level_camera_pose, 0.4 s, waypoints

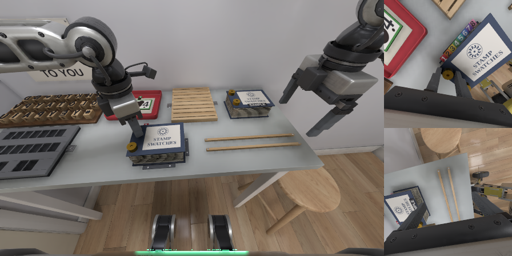R 270 221 243, 0 100 0, 7 0 -100, 110. L -159 274 241, 0 100 0, 55 0 -83, 32. Base. Head 0 49. Camera 342, 0 75 66, 100 0 0
R567555311500600500507500400110 L460568310500600500555500417032 B500500500 E500500

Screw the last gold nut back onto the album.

L460568310500600500562500421032 E499500
